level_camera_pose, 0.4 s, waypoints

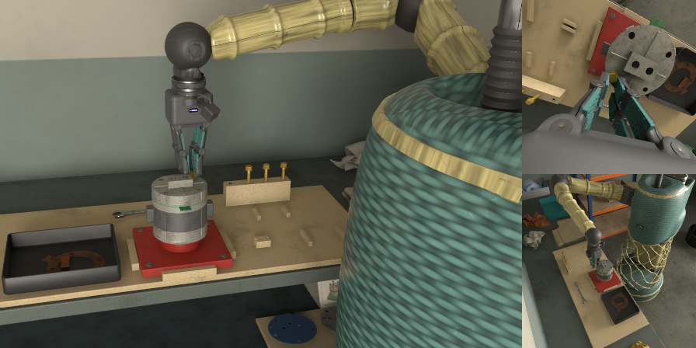R -126 465 1156, -1 100 0, -92 -1 -39, 12. Base. Camera 642, 1 38 92, 100 -3 0
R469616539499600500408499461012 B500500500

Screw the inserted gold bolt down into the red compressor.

R473616539499600500409499542007
